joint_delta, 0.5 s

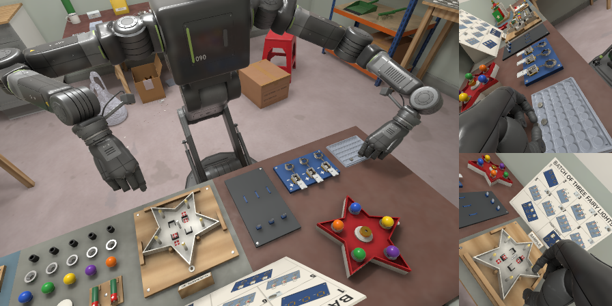R joints 78 88 -78 126 75 -54 23, 397 -328 952, 0 0 -100, 94 34 0, 17, tips 15 24 124, 15 69 125, 7 43 74, -10 40 66, -21 39 60. L joints 56 53 -57 59 110 -82 -83, 479 379 799, -11 -3 -99, -17 98 -1, 0, tips 18 -35 106, 18 -56 108, 7 -44 68, -10 -41 61, -22 -40 54. Torso joints 280. Base. Camera 817 -205 1420, -65 20 -74, 37 93 -8

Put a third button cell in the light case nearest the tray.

R499500499500499501500500t500500500i500500500m500500500r500500500l500500500 L512461478485528545727499t500497499i500503499m500500500r500499499l500500500 T501 B500500500
